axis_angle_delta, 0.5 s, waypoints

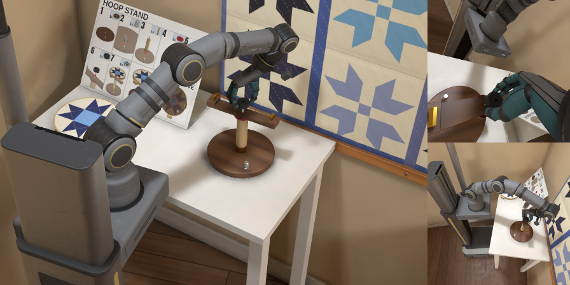R 439 -207 202, 1 0 -100, -56 83 0, 31, tips 13 16 104, 21 59 105, 5 60 105. Base. Camera -1040 -696 1425, 70 27 -66, 37 -93 1

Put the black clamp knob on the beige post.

position: 0.0 0.0 -1.3; rotation: 0.56 0.82 -0.09 0.4; gripper: 1.6; thumb: 0.1 1.0 -0.2; index: -0.1 -0.5 -0.1; middle: 0.0 -0.5 -0.1
base: 0.0 0.0 0.0
